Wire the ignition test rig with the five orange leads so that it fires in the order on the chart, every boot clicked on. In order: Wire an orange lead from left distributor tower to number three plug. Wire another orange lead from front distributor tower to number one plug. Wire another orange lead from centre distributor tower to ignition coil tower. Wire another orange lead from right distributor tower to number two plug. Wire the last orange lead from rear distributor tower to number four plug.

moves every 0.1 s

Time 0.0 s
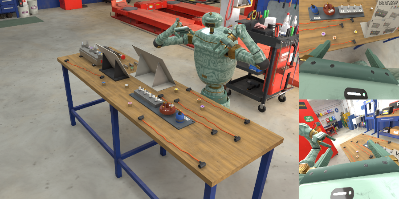C529 R569658788522507403403509479110e519702881 L620677741433573489480496598110e700690723

hold
R499499501
R498498502501501500500
R491495506503504499500 L501499501
R481491512505508498500 L501499501
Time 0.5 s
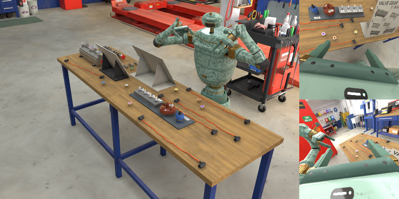C529 R567657789520509402402510481110e519700882 L620677741433574489480496598110e700690723

R472487518507511498500
R464484522509514497500
R460484524511516497500
R458486526511517497500
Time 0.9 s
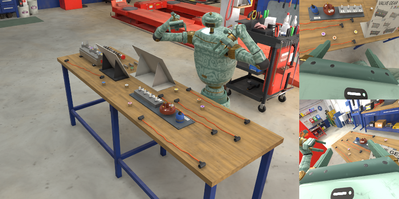C529 R552651799500521402401516503110e518689893 L620677741433573489480496598110e700690723

R458488527510518497500
R458490527510519497500
R457491528510519497500
R457493528509519497500
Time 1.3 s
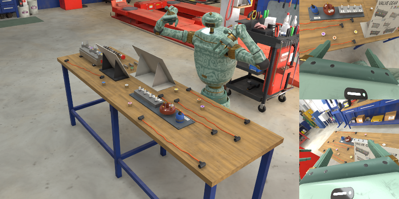C529 R533646811476536410407518532110e520678904 L620677741433573489480496598110e700690723

R457495528508519498500
R457497528508519498500
R458499529508520498500
R458501529507520499500
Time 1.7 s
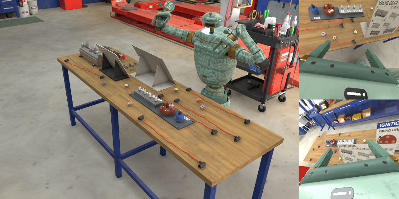C529 R514645824454548425421516560110e524671912 L620677741433574489480496598110e700690723

R458502529507520499500
R458504530507520499500
R458506530507520500500
R458508530506521501500
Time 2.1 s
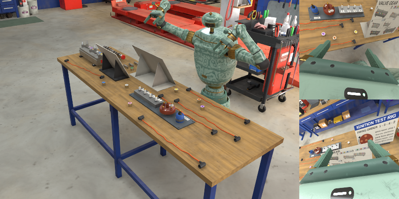C529 R495647837436555447443511581110e526668917 L620677741433574489480496598110e700690723

R459510530506521501500
R459512530506520501500
R463513527505518502500e505494507
R469512523504516502500e506493508
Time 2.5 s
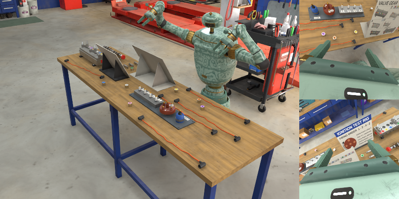C529 R478652850423558473469503595110e528667920 L620677741433574489480496598110e700690723

R479508516503511502500e505493505
R489505508502506501500e503495502
Re502496501
hold
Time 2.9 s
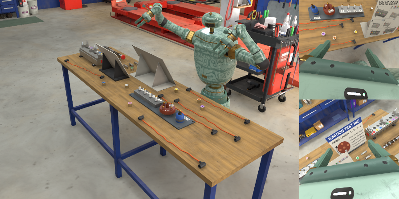C529 R472654854420558483480501598110e530664921 L620677741433574489480496598110e700690723

hold
R500500500
hold
R501497501 L501497501
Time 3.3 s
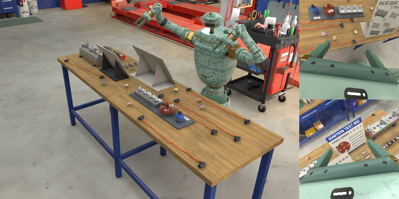C529 R472654854420558483480500598110e530664921 L620677741433574489480496598110e700690723

R502491502500500501500e500495499 L502492501e504492502
R502484501e502488499 L502485501e507483505
R503478502e503482499 L502479502e504479504
R502474502e504478498 L502474501499500501500e500477502
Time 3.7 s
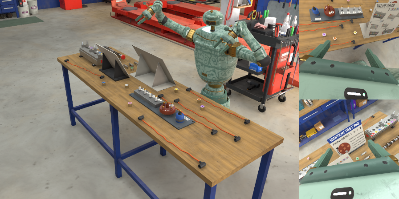C529 R472648855419557483480500598110e531659921 L621671741433573489480496598110e701684724

R500475500e504478498 L500475500e500478502
R500478499e503479498 L500478500e501479502
R501479500e504479500 L500479500e504478504
R501478501e504479500 L501478501e504477504
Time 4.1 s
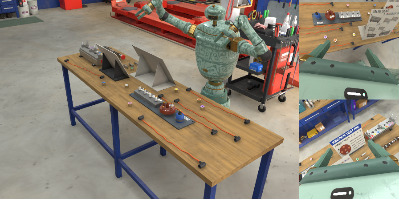C529 R472637855420557483480500598110e532649920 L620661741433573489480497598110e702674725

R500478501e504479500 L501478501e503478503
R500478500e504479499 L500478500e502478503
R500480499e503480499 L499480499e501479503
R500481499e503480500 L500480500e502479503
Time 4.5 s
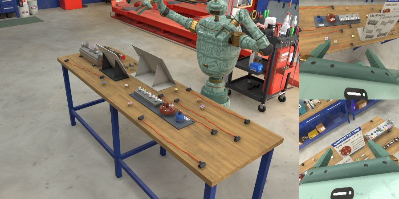C529 R472628855420557483480500598110e534640920 L620651741433573489480497598110e703664727

R500479500e504479499 L500479500e503478503
R500482501e503482499 L500482500500500500500e502481503
R499484500e502484499 L500484499e502483502
R499486499e502484500 L499486499501500500500e504483503
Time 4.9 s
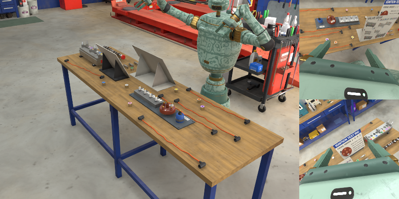C529 R472620855420557483480500598110e535632919 L620643741433573489480497598110e704655728

R500492499e501488501 L499491500e506486503
R500498500 L500497500
R499500500
hold
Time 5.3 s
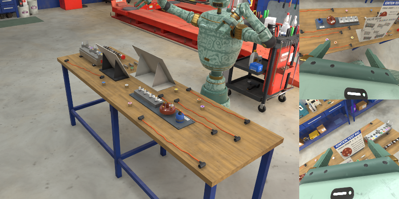C529 R472618854419557483480500598110e536629919 L620641741433573490480496598110e705652729

hold
hold
B500501500
B502505500
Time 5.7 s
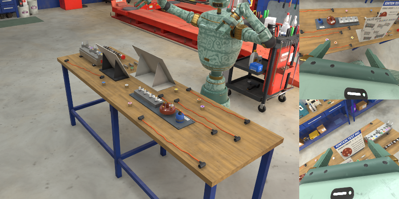C529 R472618854419557483480500598110e536629919 L620641741433573490480496598110e705652729

B505512500
B509519500
B512525499
B514531499
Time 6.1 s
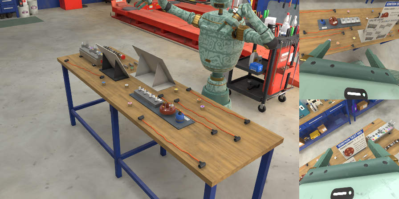C529 R473618846419557483480500598110e538629911 L622641732433573490481496598110e707652720

B517537499
B520543499
B522548499
B524553499
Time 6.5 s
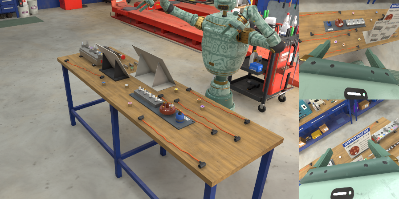C529 R478618827419557484480500598110e542629891 L626641713433573490481496598110e711652700

B525556499
B527559499
B528562499
B528563498
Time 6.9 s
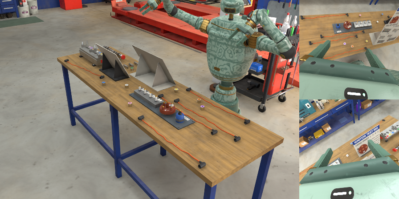C529 R483618803419557484480500598110e549629864 L631641689433573490481496598110e717652672

B529564498
B529564499
B528563499
B528562499
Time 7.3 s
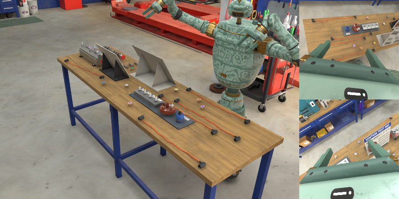C529 R491618770419557484481500598110e556629834 L638641654433573490482496598110e723652641

B527560499
B526556499
B524552499
B522548499
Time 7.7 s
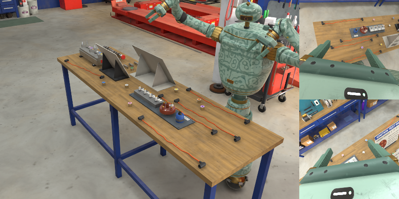C529 R497618743419557485481500598110e562629807 L643641627433573491482496598110e728652614

B520543499
B517538499
B514532499
B511525499
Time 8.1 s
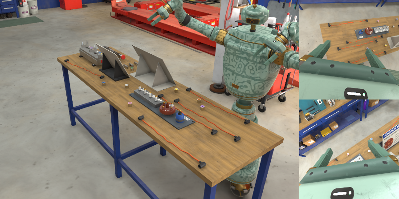C529 R501618725419557485482500598110e566629789 L647641609433573491482496598110e732652596

B509519500
B506512500
B502505500
hold
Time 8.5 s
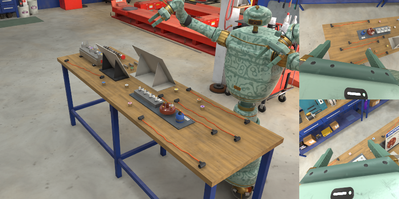C529 R502618719419557485482500598110e567629783 L648641602433573491482496598110e733652589

hold
hold
hold
hold
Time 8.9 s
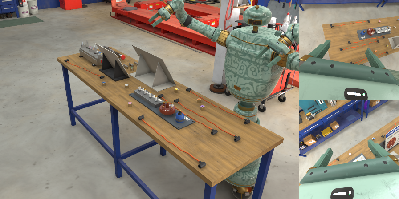C529 R502618719419557485482500598110e567629783 L648641603433573491482496598110e733652589

hold
hold
hold
hold
hold
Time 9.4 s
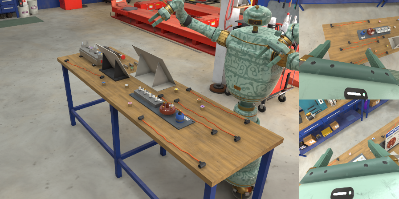C529 R502618719419557485482500598110e567629783 L648641603433573491482496598110e733652589

Le506495502
Re501498501 Le510492504
Le509494505
Le506496504
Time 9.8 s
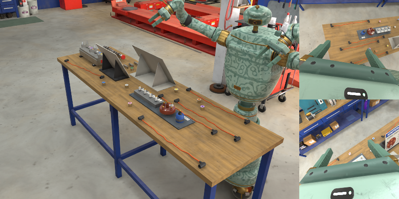C529 R502618719419557485482500598110e567628784 L648641603433573491482496598110e736649591

Re503495502
Re507487505
Re509485507
R501500500e510484506
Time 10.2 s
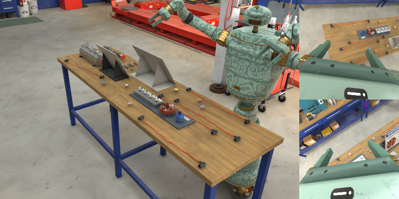C529 R502618719419557485482500598110e570624785 L648641603433573491482496598110e737649591

Re511483506
Re511483505
Re512483504
R501500501e512483503
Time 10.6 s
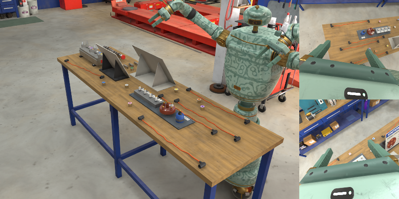C529 R502618719419556485482500598110e575616787 L648641603433573491482496598110e737649591

R501500500500499499460e510486502 L500499501500500500460
R501501497499498499460e504494500 L498499502500501501460
R502505491498496498460e497504499 L492498507501504503460
R504511478497489496469 L481496516504509506473
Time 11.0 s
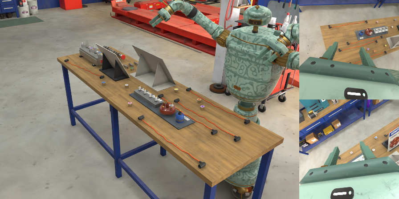C529 R502620716421558479476502597050e576614788 L645640606430571495487494599052e736649591

R506516464494483493500 L471493525506514510500
R509519454490480491500 L465490534509518513500
R513518449487478490500 L464487540512520516500e480509494
R517514448483478489500 L465482543516521518500e478514494
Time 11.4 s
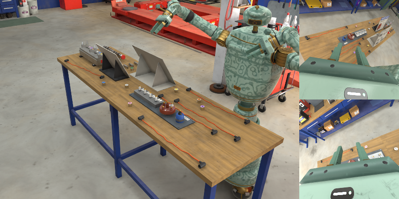C529 R507628695441562449450522584043e571620784 L630636621420554526517479596043e728652588

R519508449479480487500 L469476544519520519500
R519501452475482486500 L474472542523518520500
R518494456473485485500 L480468537526516519500
R514487462471489484500 L485465529528514518500
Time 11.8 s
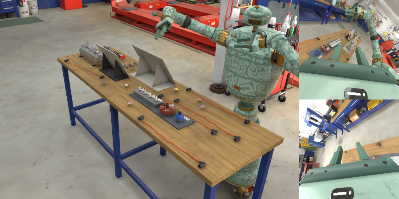C529 R514628675470546417442560555043e565630779 L620623638421516559548457576043e715661586

R508482468469493483500 L489463521530512517500
R500478475469498482500 L492463512531510515500
R492477482470501482500 L494465503532508514500
R484478489471504481500 L495467494533506512500e474534512
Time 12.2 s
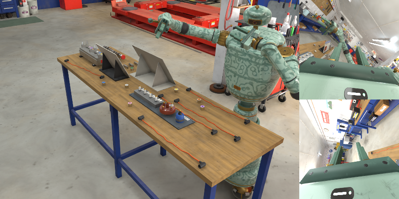C529 R513619664479512403462590519043e561641774 L616608642431470566568441543043e701676588

R476481496472507480500 L495470485534505510500e476532514
R469485503473510479500 L494475477534504508500
R463492508475513478500 L494481471534502507500
R458500512477516477500 L493487464535501506500
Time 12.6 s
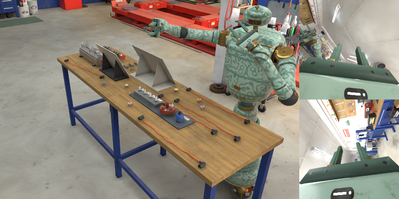C529 R498614666462484409494599486043e560648771 L613598631439434544576436508043e692688594

R457507515480516477500 L491494460535500504500
R459513519483516478500e505471502 L490502459533499502500e498508506
R460518521486517479500e506469498 L490508459531499501500e501509505
R459526525488519479500e505474494 L489515457532498500500e500511506
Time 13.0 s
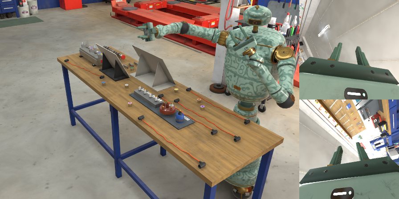C529 R481620674436480426518590460043e561639771 L609599613441419507578441477043e690695598

R460534527489519478500e505480492 L486524454533498497500
R464539527491518478500 L484533455533497496500
R470541527493518478500 L485539458532497495500
R476543527495518478500e501496492 L486543464530497494500
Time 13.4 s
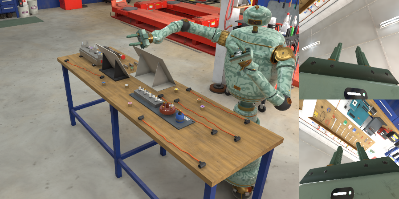C529 R466637685415496448532575442043e562633767 L602614594436430467575453454043e689701603

R481546526497517479500e499504494 L487546469528497493500
R486550525498516479500e497510495 L488549474526497492500
R491552525498515478500e496513497 L488552478526497492500
R497553524499515477500e497513497 L489554482525497491500
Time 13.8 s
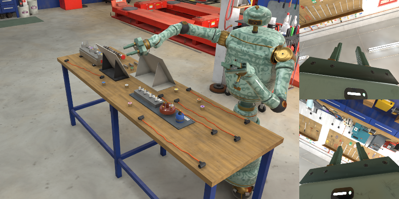C529 R460659696408523468539560430043e561637765 L596636583432456442573466440043e687709610

R502553524500514477500e498509495 L491555487524498490500e497508511
R507554523501513477500e499506494 L494556491523498490500e497514518
R512553522502513477500e499506494 L495557495522498490500e494517524
R516552522503512477500e498507494 L495557500521498489500e494515522
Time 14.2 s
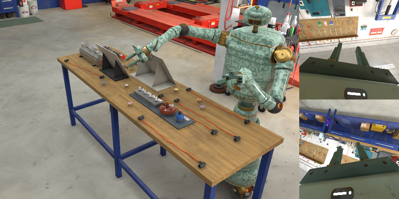C529 R463683706417554487543547423043e560641764 L593661579429489430570477432043e686715618

R520551521504511477500 L497558504521498488500e495514521
R525548519504510477500 L500557508521499488500
R530546517504509476500 L501557511520500488500
R534543517504508475500 L503556516519500487500
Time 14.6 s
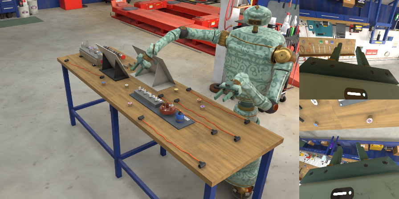C529 R475705715440580501546536419043e559645762 L593687583431524432567486427043e685721628

R538541516505508475500 L505555519519500486500e497510524
R542538516505507474500 L506553522518501486500
R545534514505505473500 L508551524518501486500
R548531513505503472500 L511550528517502486500
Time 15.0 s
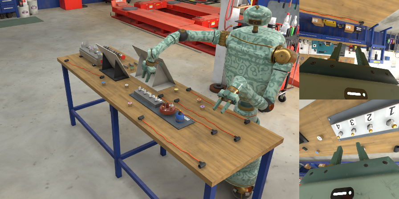C529 R493722721476596512551522417043e559650761 L596711594438555444563493423043e684726639

R550527512505502471500 L512548531517503486500
R552522512505501471500 L514545532516503486500
R550518510504500472500 L514543532515503486500e499505525
R540518508503499477500 L512539525512503489500
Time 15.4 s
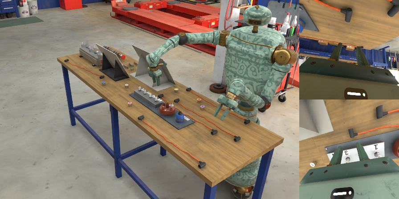C529 R515732726517597518556505418043e559656760 L602730607449577462559499419043e684729651

R527521505502499484500 L508535517508502492500
R514522502501499491500 L505529509
R505520501 L502522503501500499500
R502514501 L501515500
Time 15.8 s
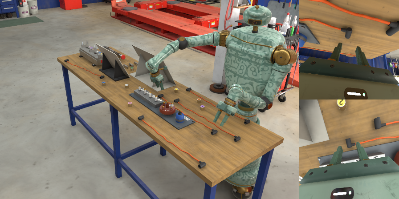C529 R520741727528594519558500418043e559664757 L603743611453582467558500418043e688731654

R501506500 L501506500
R500501500
L500500500
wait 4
L501499500
hold
